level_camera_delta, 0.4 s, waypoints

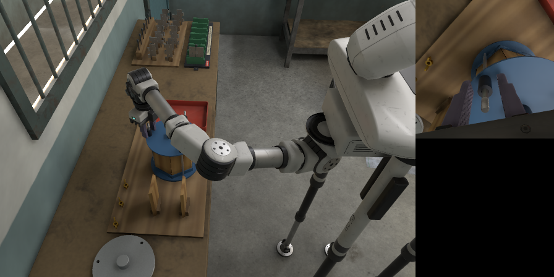R -204 824 807, 0 100 0, 54 0 84, 34. Camera 1829, 1 73 68, 100 -1 0

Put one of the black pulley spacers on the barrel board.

R500502500500500500466
